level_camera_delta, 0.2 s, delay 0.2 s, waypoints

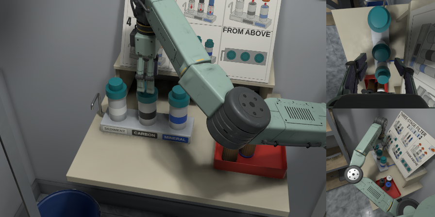R -26 599 830, 0 100 0, 25 0 97, 72. Base. Camera 791, 1 65 76, 100 -1 0

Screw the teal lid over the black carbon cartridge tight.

R576471463500512500538 B500500500
